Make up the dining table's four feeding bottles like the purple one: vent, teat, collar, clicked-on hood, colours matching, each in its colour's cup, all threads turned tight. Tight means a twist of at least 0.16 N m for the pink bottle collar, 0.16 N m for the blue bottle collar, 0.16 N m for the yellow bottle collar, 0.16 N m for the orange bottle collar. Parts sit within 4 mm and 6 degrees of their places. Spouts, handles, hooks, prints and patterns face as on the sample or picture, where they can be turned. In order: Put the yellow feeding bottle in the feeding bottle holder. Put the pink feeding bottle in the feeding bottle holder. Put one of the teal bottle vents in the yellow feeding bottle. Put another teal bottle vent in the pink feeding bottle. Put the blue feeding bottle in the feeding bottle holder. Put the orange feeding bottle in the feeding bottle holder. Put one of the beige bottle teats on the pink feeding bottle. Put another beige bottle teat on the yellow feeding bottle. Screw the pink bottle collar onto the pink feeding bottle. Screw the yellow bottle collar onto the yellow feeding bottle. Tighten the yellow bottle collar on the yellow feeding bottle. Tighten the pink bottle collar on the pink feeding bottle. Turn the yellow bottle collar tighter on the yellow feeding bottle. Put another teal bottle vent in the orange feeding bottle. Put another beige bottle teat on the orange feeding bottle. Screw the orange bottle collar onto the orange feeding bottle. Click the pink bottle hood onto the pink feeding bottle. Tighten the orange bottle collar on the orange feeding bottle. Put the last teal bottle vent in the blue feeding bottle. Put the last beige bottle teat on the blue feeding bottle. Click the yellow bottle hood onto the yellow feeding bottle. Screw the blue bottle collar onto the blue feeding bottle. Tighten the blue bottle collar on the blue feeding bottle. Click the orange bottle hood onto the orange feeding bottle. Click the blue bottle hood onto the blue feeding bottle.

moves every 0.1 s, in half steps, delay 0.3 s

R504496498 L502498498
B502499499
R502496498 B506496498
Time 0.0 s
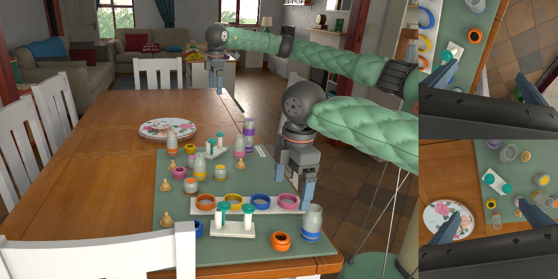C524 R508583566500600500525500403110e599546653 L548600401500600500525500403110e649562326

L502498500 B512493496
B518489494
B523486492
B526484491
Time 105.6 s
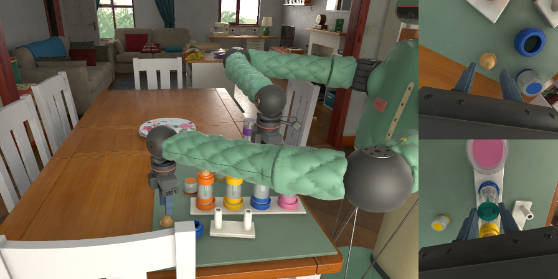C524 R544618461500600500525500403039e533554586 L470641438500600500541500409046e578570372

R502510502 L504524504
R502504502 L502514502
R502500502 L502506502
L502502502
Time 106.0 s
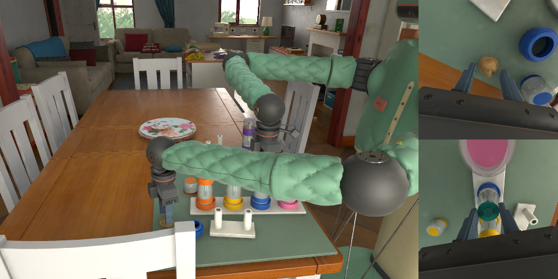C524 R544623461500600500525500403039e533557586 L470647438500600500541500409046e578573373

R502498502
R502498502500500500516 L502496502500500500479
hold
hold
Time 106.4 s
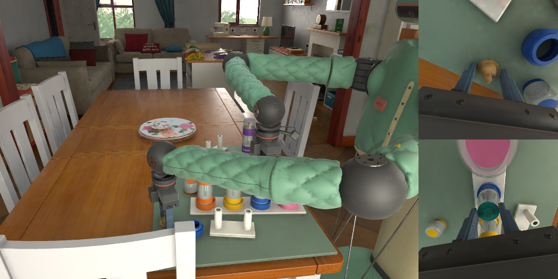C524 R544625461500600500525500403039e533558586 L470651438500600500541500409046e578574373

hold
hold
hold
R502496502 L502496502500498500500
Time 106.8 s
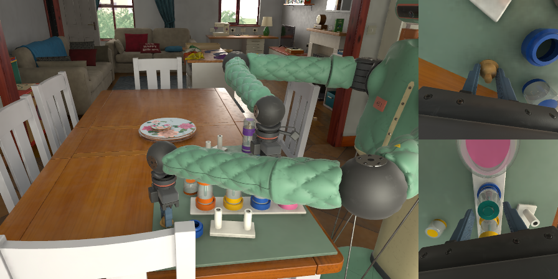C524 R544625461500600500525500403055e533558586 L470651438500600500541500409030e578574373

R502490502 L502490502500486500500
R500482504 L504480502498472500500
R494468512 L512456506498466500500
R486462526500500500512 L522434508500466500500
R470472550 L538416512500466500500
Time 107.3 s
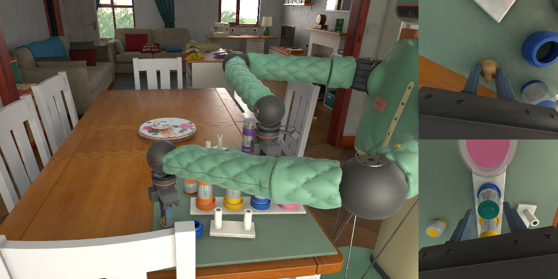C524 R544624461500600500525500403055e533557586 L470650438500600500547500412028e578574373

R454490572 L554408518500466500500
R442508588 L562400524500466500500
R442524590 L566404522500466498500
R442538586 L568406522500466498500
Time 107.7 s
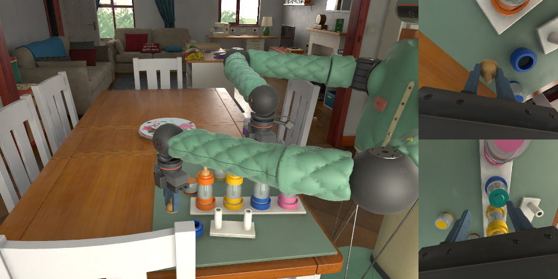C524 R539618468500600500525500403067e534555592 L476636440500600500568500427028e580568369

R446548580 L570410522502466500500e516464482
R448550578 L578430524502468500500e518466482
R448548578e520526556 L588450526500468498500e520478480
R454542570 L600474530500466498500
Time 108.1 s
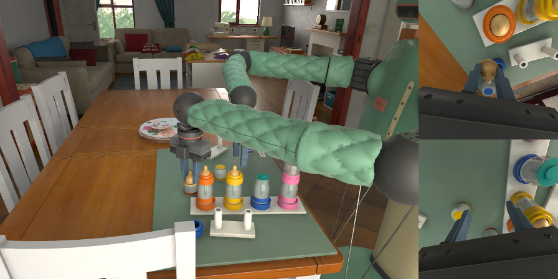C524 R526625487501600500525500403067e538559610 L490616444500600500585500447028e585559362

R462532556 L606490532500466498500
R476524536 L612502532500466498500
R488510518 L610502534502466498500
R496504508 L610508534502466498500e518502482
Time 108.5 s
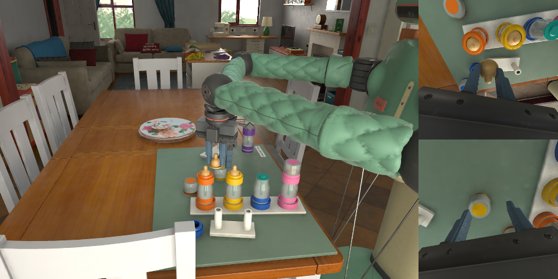C524 R515635502501600500525500403067e543563623 L509607450499600500595501470028e592552355

L604518530500468498500e512506488
L584536524500466500500
L562548520500466500500
L536540512500466498500
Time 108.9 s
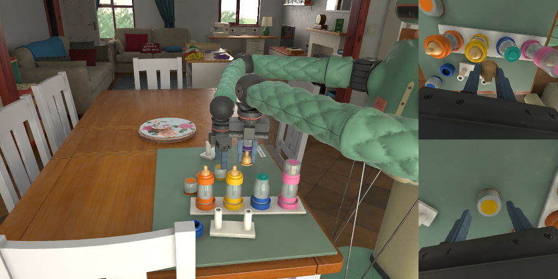C524 R513638506500600500525500403067e545565627 L532609457500600500600500494028e598552350

L518524506500468500500
L508508502502482500500
L506502502
L504498502500500500500
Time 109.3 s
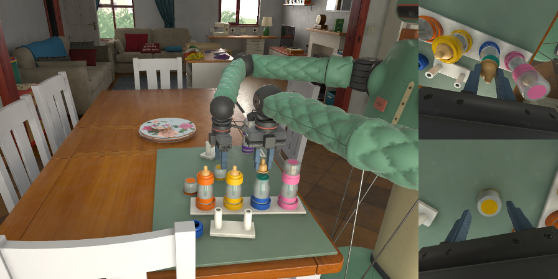C524 R513638506500600500525500403067e545565627 L543617460500600500598500520028e599556348

hold
hold
hold
hold
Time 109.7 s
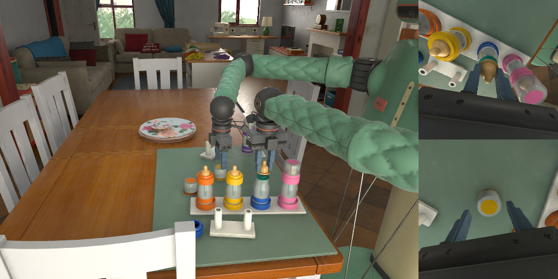C524 R513638506500600500525500403067e545565627 L544618461500600500597500525028e599557348

R502498498
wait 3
L502506500
R502500500 L502514500
R502510500 L502516500
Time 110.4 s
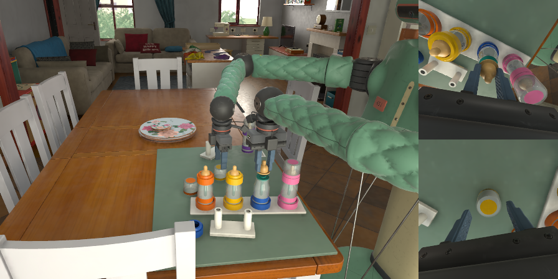C524 R513638506500600500525500403067e545565627 L544618461500600500597500525028e599557348

R502524498 L500514500
R502530500 L500508502
R502530500 L502502502500500500518
R502526500
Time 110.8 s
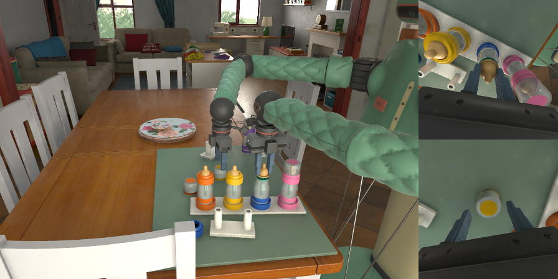C524 R513640506500600500525500403067e545566627 L544622461500600500597500525028e599558348

R502522500
R502514500
R502508500
hold
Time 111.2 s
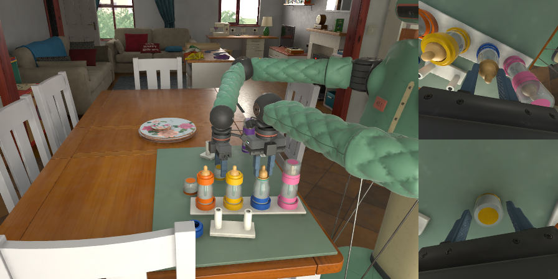C524 R513647506500600500525500403067e545570626 L544623461500600500597500525044e599559348

hold
R502496500500500500481
L502498500
hold
hold
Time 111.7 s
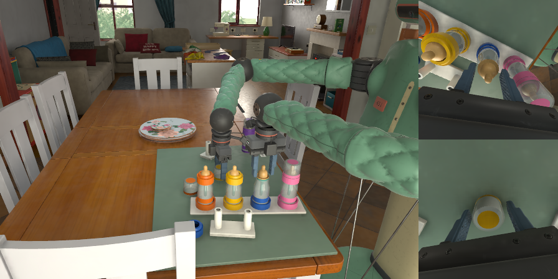C524 R513649506500600500525500403067e545571626 L544623461500600500597500525046e599559348

L502496500500496500500
R502498500500500500497 L502492500500486500500
L502482500500474500500e496494504
L502464500500466500500e498482502
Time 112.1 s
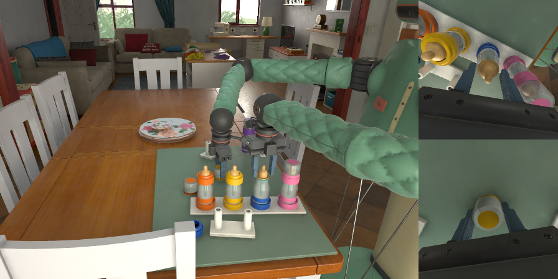C524 R513648506500600500525500403051e545571626 L544623461500600500597500525046e599559348

R502496500 L500448500500466502500
R502490500 L490440494500466500500
R502480496 L478444486500466500523
R504458484 L454462470500466500500
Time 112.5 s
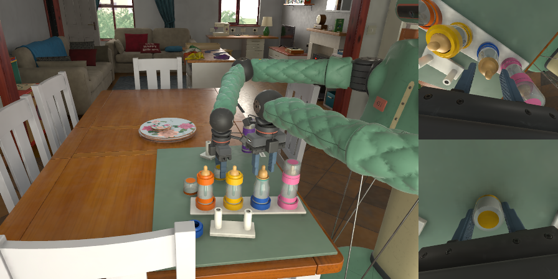C524 R513648506500600500525500403050e545571626 L544620461501600500593499537046e599557348

R508438470e486474472 L432482458500466500500
R510422450e480466458 L418494448500466500500
R514412436e476464442 L414498444500466500500e492504506
R516410430e476464438 L418502446498468500500e486502512
